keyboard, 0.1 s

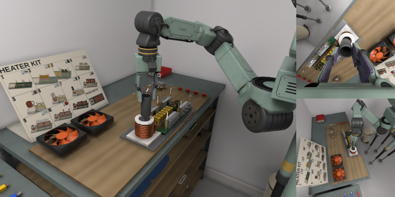R 6 317 708, 0 100 1, -98 1 -21, 37. Base. Camera 514, 2 42 91, 100 -4 0

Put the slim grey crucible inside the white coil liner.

> f1 s1 x10
